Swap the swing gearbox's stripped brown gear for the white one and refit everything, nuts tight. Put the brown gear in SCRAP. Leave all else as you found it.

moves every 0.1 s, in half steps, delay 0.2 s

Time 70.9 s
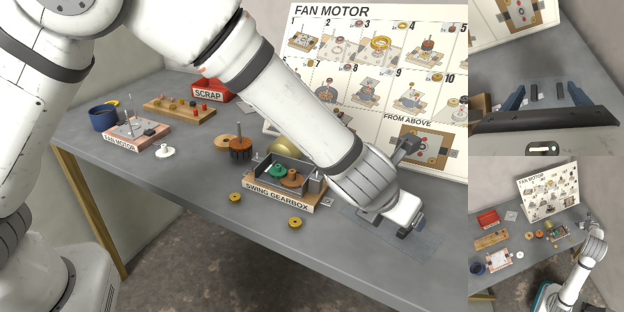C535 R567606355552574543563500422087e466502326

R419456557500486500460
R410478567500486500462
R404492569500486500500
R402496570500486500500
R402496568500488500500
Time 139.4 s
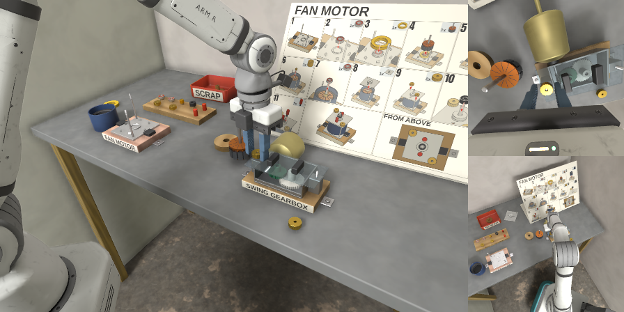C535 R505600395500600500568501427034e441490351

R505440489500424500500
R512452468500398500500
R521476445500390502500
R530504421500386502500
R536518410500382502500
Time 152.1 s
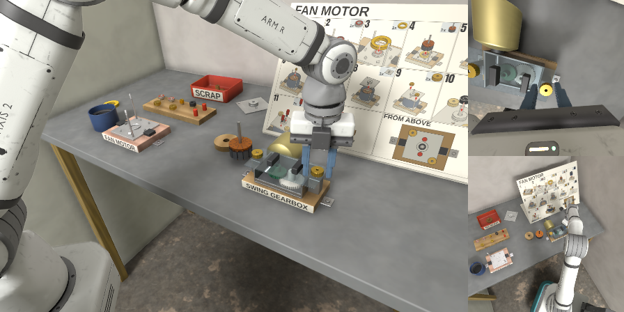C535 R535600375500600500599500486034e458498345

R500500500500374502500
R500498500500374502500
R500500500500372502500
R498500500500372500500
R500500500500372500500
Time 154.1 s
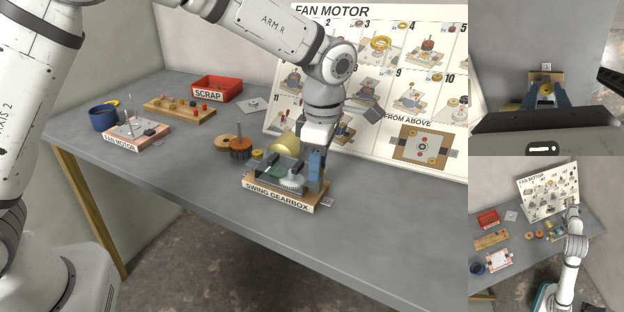C535 R535600375500600500463500407034e458498345

R500500500500458500500
R500500500500486500500
hold
hold
hold
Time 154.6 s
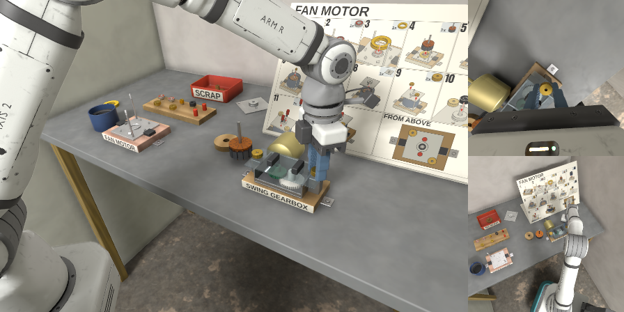C535 R535600375500600500519500402024e458498346

R500498502500512500500
R500498502500542500500
R500498502500576500500
R500500502500604500500
R500500502500620498500
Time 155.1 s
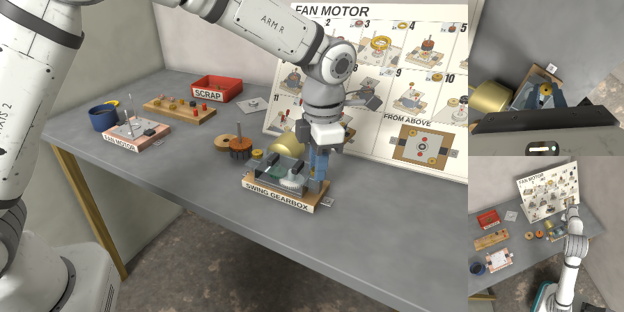C535 R535600375500600500501500400024e458498346

R500498500500628498500
R500498500500628498500
R500500500500628498500
R500500500500628498500
R500498500500628498500
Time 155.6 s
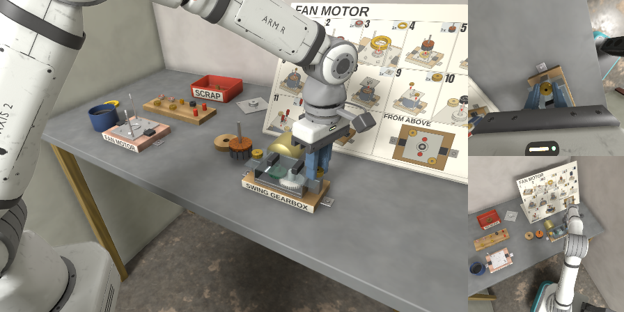C535 R535600375499600500414499450024e458498345

R498498500497626496500
R498498500497626496500
R498498500498628498500
R498498500498628498500
R498498500498628498500
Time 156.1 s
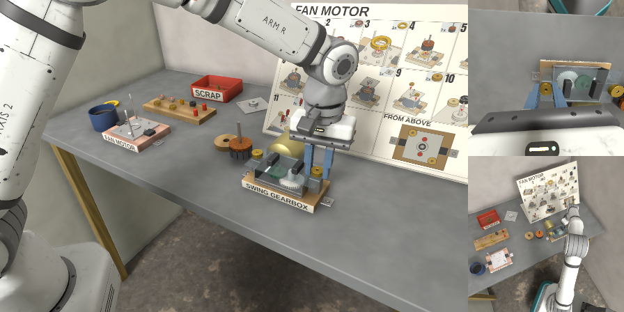C535 R535600375499600501417499556024e458498345

R498498500496628499500
R498498500496628499500
R498498500496626499500
R498498500496626499500
R498498502496628501500
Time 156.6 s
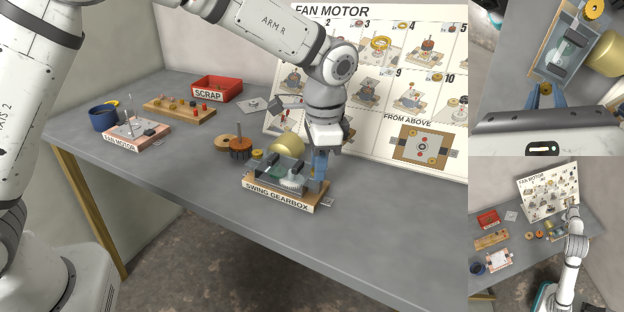C535 R535600375500600502514498599024e458498345

R498498502498628500500
R498498502498628500500
R498498502498626500500
R498498502498626500500
R498498502498628500500
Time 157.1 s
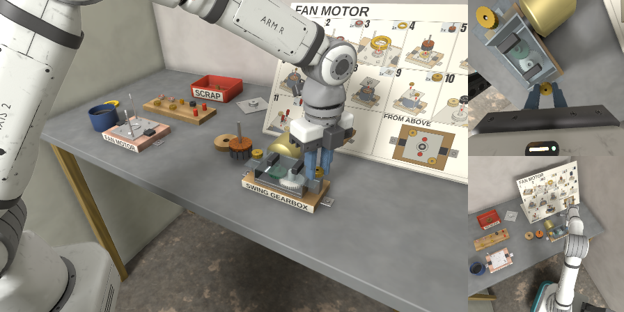C535 R535600375500600501595499530024e458498345

R498498502500628500500
R498498502500620500500
R498498502500604500500
R498498502500578500500
R500498502500542500500
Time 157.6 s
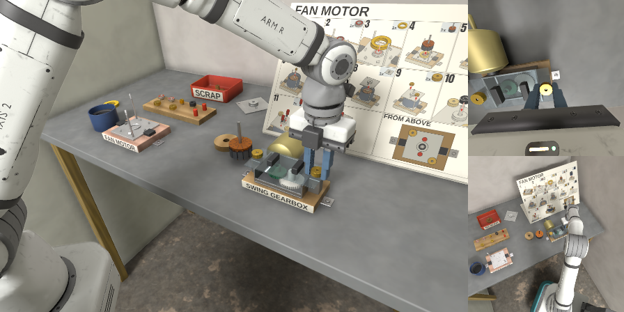C535 R535600375500600500572500430024e458498345

hold
R500498502500502500500
hold
hold
R500498502498500500510
hold
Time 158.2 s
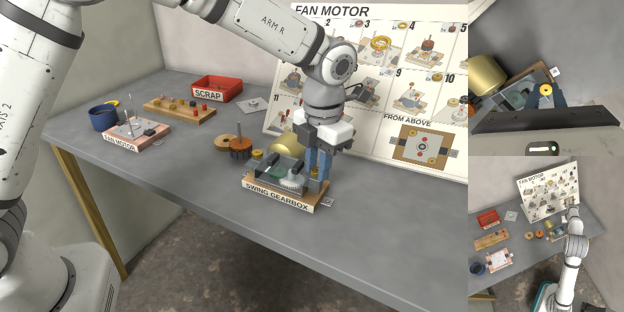C535 R535600375500600501550501413024e458498345

hold
hold
R500500500500498500500
R500500498500478500500
R500500500500448500500
R500500500500414500500
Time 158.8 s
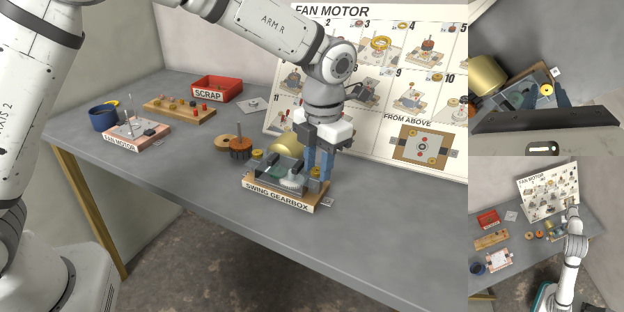C535 R535600375500600500550500413034e458498346

R500500500500390500500
R500500500500378500500
R500500500500374502500
R500500500500372502500
R500500500500372502500
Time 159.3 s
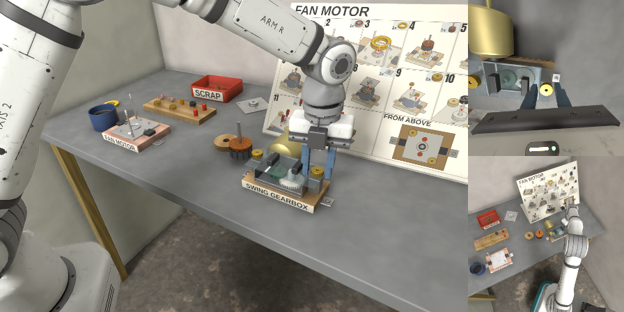C535 R535600375500600500596500471034e458498345

R500498500500372500500
R500500500500374500500
R500500500500374500500
R500500500500372502500
R500498500500372502500
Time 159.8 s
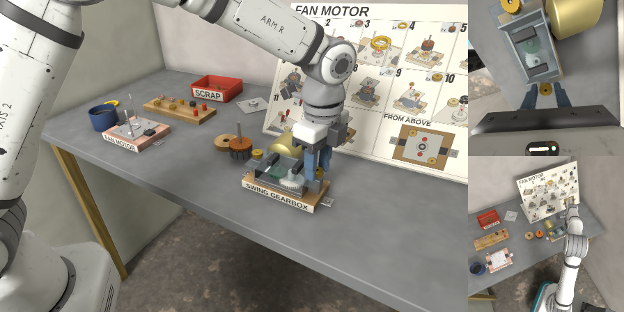C535 R535600375500600500568500573034e458498345

R500500500500372502500
R500500500500372500500
R500500500500372500500
R500500500500374500500
R500500500500374500500
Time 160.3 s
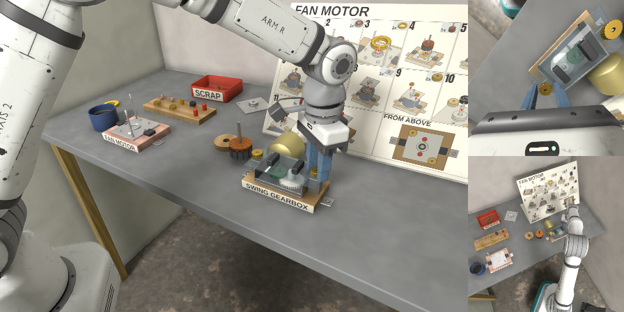C535 R535600375500600500463499593034e458498345

R500500500500372500500
R498498500498372500500
R498498500498372502500
R500500500500372502500
R502500498500374502500
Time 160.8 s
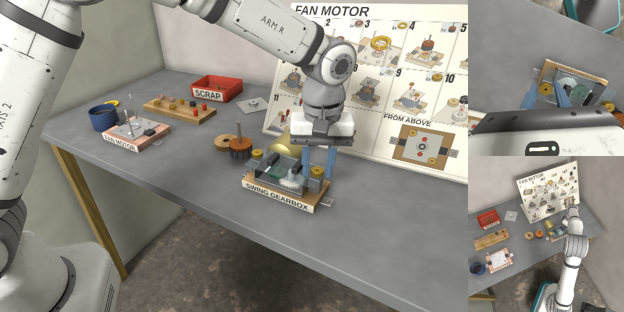C535 R535600375500600500400500508034e458498345

R500500498500374500500
R500500500500372500500
R500500502500372500500
R500500500500384502500
R500500500500400502480
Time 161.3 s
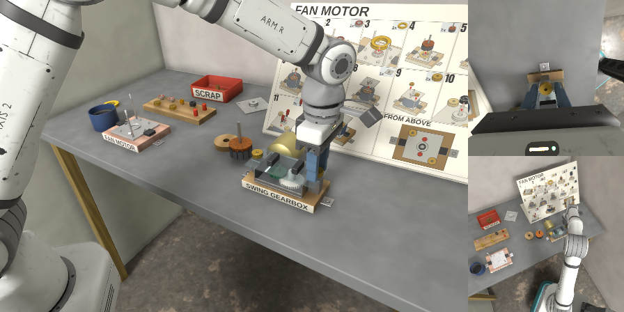C535 R534600375500600500449500414034e458498346

R500500500500432500500
R500500500500468500500
hold
hold
hold
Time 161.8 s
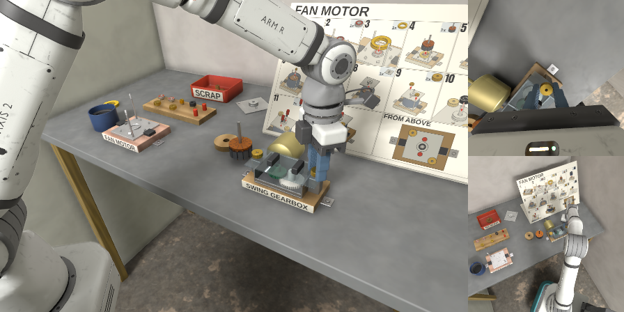C535 R535600375500600500520500402025e458498346

hold
R500498502500522500500
R500498502500552500500
R500498502500586500500
R500498502500610498500
R500498502500624498500
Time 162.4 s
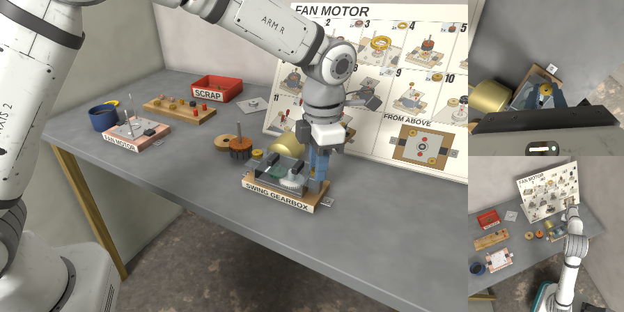C535 R535600375500600500504500400024e458498346

R500498502500630498500
R500498500500630498500
R500498500499630496500
R500498500499628496500
R498498500498628498500
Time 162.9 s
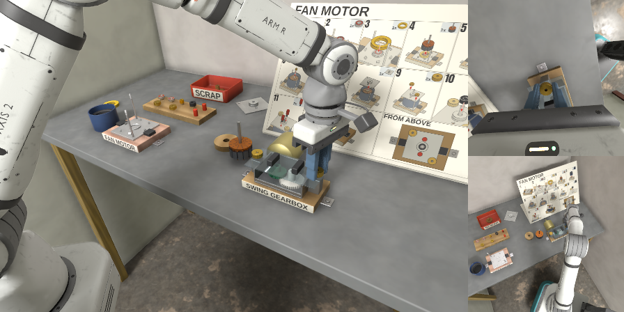C535 R535600375499600500416499446024e459499345

R498498500500628498500
R498498500498628498500
R498498500498626498500
R498498500498626498500
R498498500498628498500
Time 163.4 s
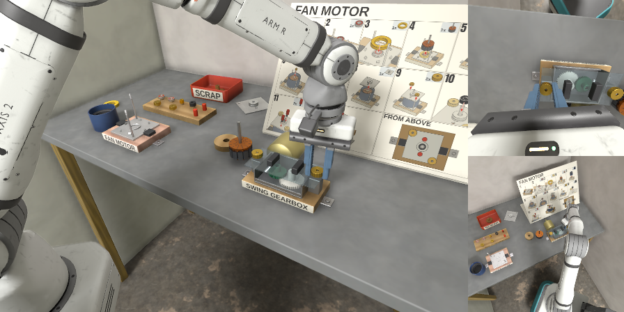C535 R535600375499600501415499552024e459499345

R498498500498628498500
R498498500496628499500
R498498500496628499500
R498498500496628499500
R498498500496626501500
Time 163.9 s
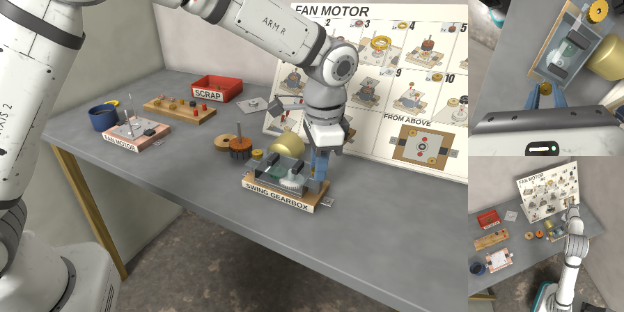C535 R535600375500600502510498600024e458498345

R498498502496626501500
R498498502496628501500
R498498502498628500500
R498498502498628500500
R498498502498628500500
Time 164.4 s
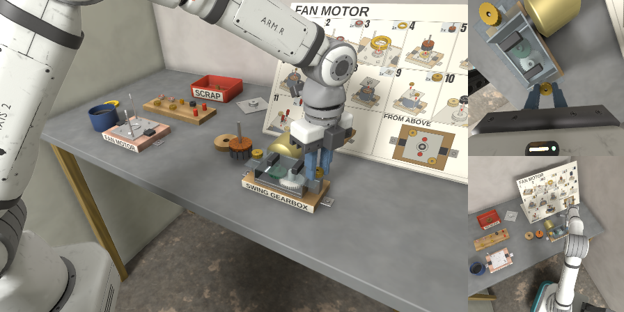C535 R535600375500600501594499535024e458498345

R498498502498626500500
R498498502500616500500
R498498502500600500500
R498498502500568500500
R498498502500532500500
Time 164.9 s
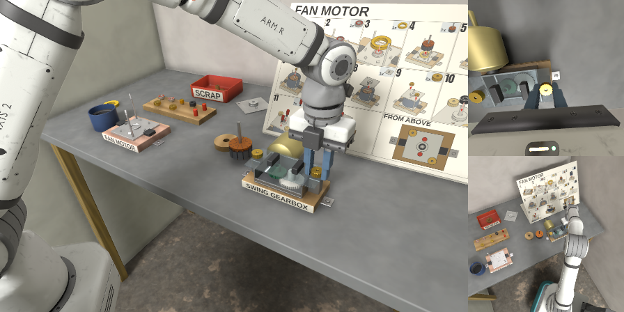C535 R535600375500600500574500433024e458498345

hold
hold
hold
R498498502500498500510
hold
hold
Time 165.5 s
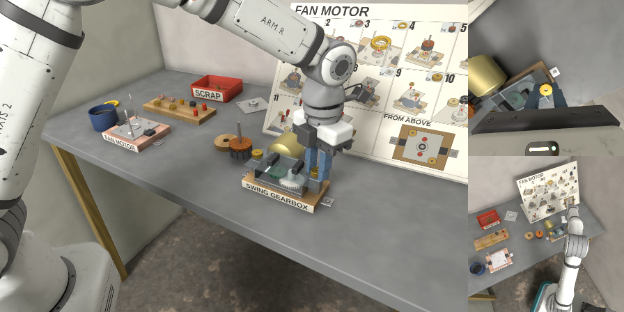C535 R535600375500600500550500413024e458498345

hold
R502500498500486500500
R500500500500458500500
R500500500500426502500
R500500500500400502500
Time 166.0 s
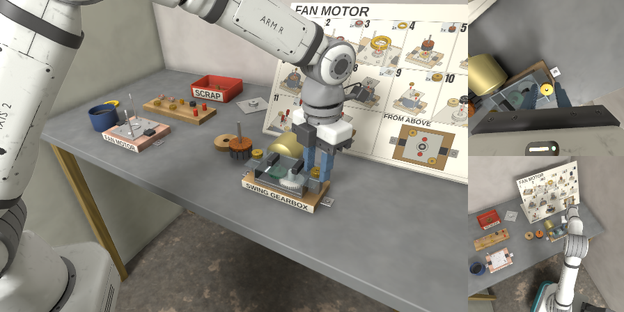C535 R534600375500600500553500415034e458498345

R500500500500388500500
R500500500500382500500
R500498500500380500500
R500500500500380502500
R500500500500380502500
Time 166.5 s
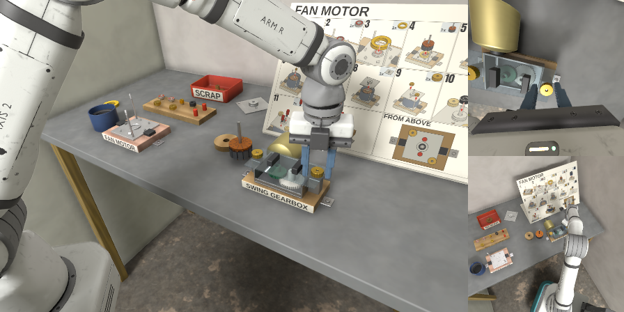C535 R534600375500600500599500483034e458498345

R500500500500380500500
R500500500500380500500
R500498500500380500500
R500500500498380502500
R500500500500382502500
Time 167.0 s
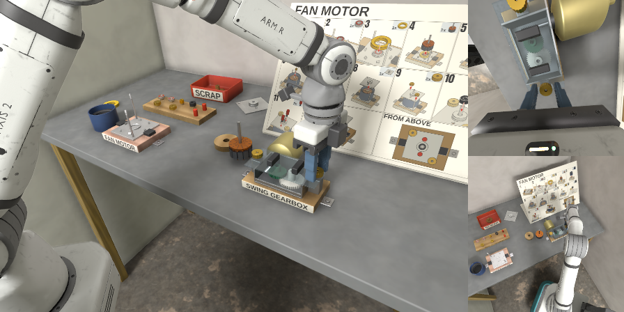C535 R534600375500600500563500577034e458498345

R500500500500382502500
R500498500500380500500
R500500500500386500500
R500500500500402500500
R500500498500430500480
